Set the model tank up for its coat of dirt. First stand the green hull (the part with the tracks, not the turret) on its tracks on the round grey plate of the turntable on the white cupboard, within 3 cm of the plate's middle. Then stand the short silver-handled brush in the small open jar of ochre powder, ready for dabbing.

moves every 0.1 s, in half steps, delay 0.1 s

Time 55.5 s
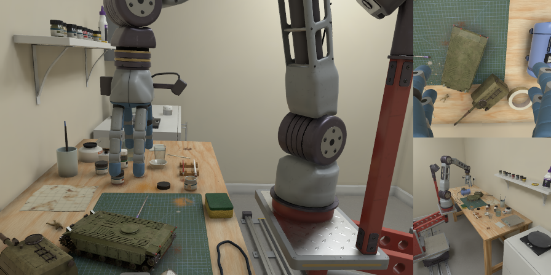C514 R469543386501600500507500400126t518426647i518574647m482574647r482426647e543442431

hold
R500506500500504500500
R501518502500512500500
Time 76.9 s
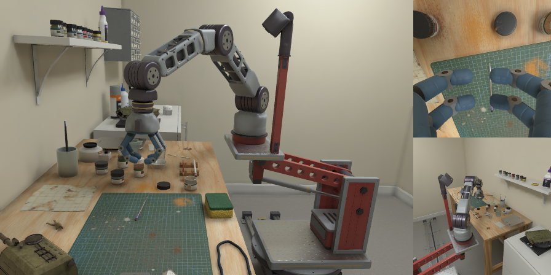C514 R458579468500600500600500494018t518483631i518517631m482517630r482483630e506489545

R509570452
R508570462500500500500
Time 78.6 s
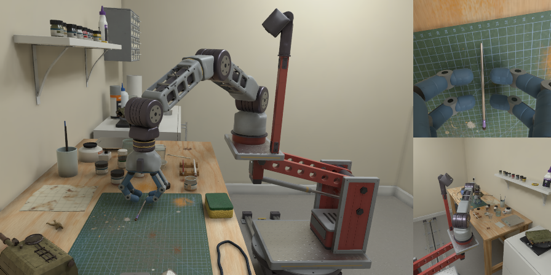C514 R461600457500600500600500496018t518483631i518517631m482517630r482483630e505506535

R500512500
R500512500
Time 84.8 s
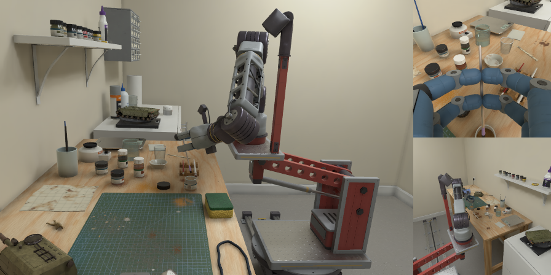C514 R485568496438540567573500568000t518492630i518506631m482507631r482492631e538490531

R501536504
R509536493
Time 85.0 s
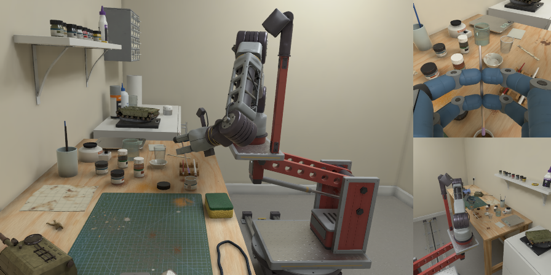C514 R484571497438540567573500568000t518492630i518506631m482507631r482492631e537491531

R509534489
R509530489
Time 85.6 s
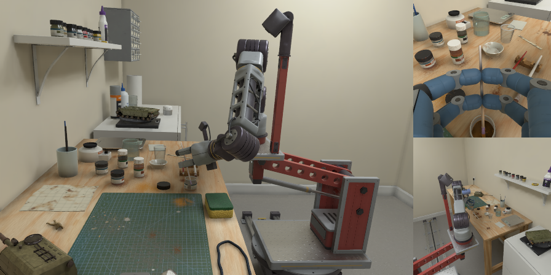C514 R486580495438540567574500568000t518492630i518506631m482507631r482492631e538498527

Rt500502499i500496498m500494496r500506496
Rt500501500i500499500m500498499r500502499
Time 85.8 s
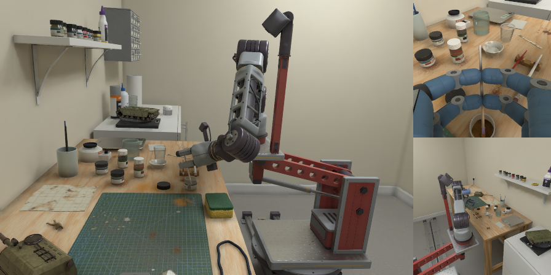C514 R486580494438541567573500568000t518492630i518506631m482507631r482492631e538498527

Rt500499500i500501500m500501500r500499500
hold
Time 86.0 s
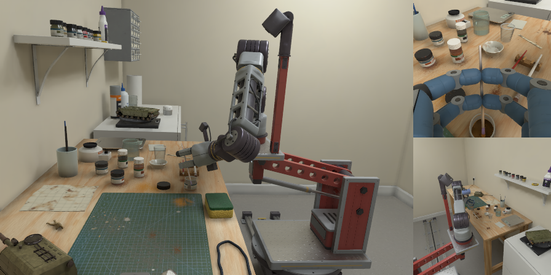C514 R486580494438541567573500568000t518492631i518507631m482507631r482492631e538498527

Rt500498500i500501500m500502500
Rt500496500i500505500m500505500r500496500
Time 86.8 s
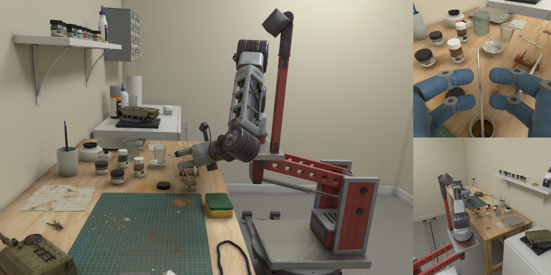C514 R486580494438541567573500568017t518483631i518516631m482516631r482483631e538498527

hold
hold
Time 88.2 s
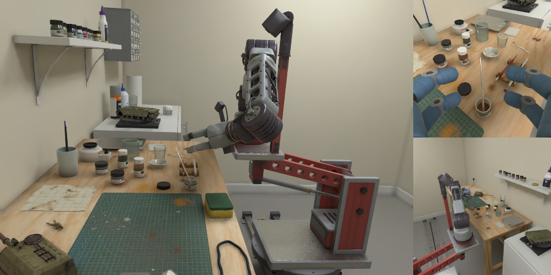C514 R497562483438541567573500568059t518463638i518538638m482538638r482462638e545497526

hold
hold
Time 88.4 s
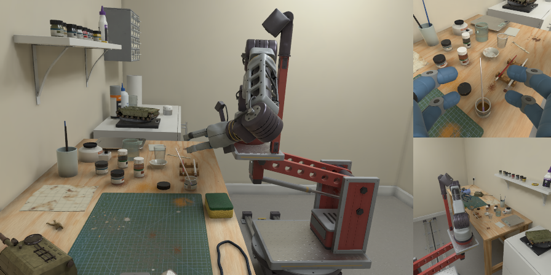C514 R497562483438541567573500568059t518463638i518538639m482538639r482462639e545497526

Rt500499500
hold
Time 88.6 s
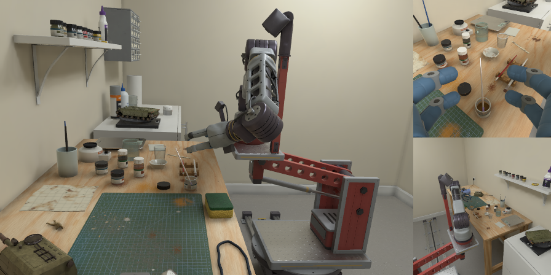C514 R497562483438541567573500568059t518463638i518538639m482538639r482462639e545497526

hold
hold
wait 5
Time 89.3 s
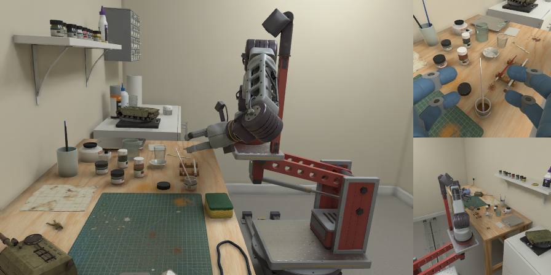C514 R497563483438541567573500568060t518462638i518538639m482538639r482462639e545497526

hold
hold
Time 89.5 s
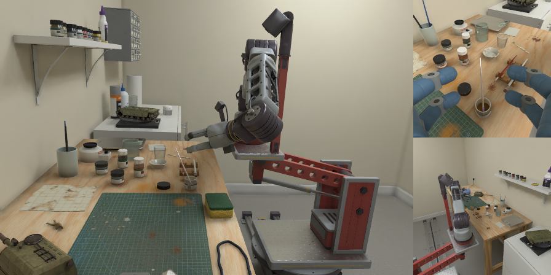C514 R497563483438541567573500568060t518462638i518538639m482538639r482462639e545497526

hold
hold
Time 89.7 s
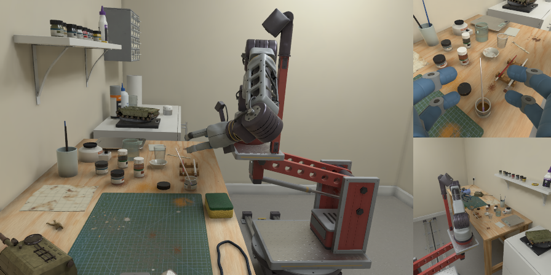C514 R497563483438541567573500568060t518462638i518538639m482538639r482462639e545497526

hold
hold
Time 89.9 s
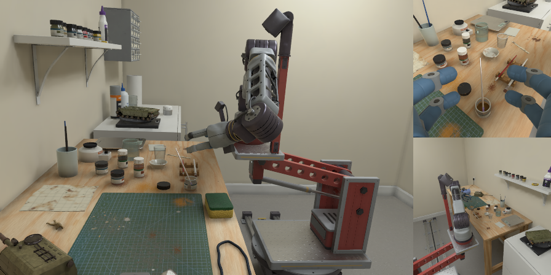C514 R497563483438541567573500568060t518462638i518538639m482538639r482462639e545497526

hold
hold
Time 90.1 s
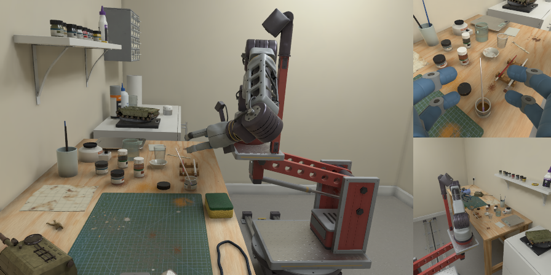C514 R497563483438541567573500568060t518462638i518538639m482538639r482462639e545497526

done
